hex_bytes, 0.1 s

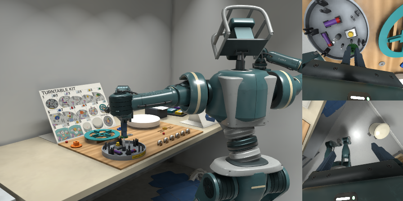R 598 268 1602, 0 100 -1, 97 0 25, 110. L -130 449 1370, 1 100 1, -35 -1 94, 13. Base. Camera 531, 0 20 98, 100 -1 0

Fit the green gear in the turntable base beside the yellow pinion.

80080080080080080000080F7F0801800800800FFF800800800
